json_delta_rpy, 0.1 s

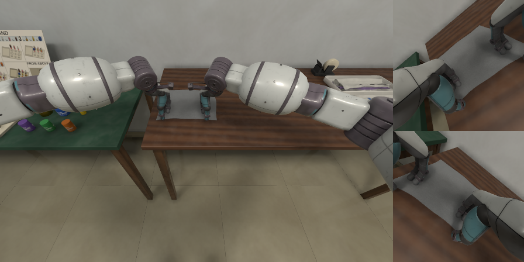R 781 -44 826, -19 -1 -98, 98 10 -19, 40, tips 21 28 153, 30 88 155, 6 88 154. L 785 158 826, -19 2 -98, -98 11 19, 40, tips 21 -28 153, 30 -88 154, 6 -88 155. Base. Head 0 49. Camera 233 0 1320, 66 0 -75, 0 -100 0

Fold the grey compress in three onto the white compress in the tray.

{"right": {"position": {"x": -12.2, "y": -0.4, "z": -0.1}, "rotation": {"roll": 0.2, "pitch": -0.5, "yaw": 0.0}, "grip": 0.33}, "left": {"position": {"x": -12.3, "y": -0.4, "z": -0.6}}}
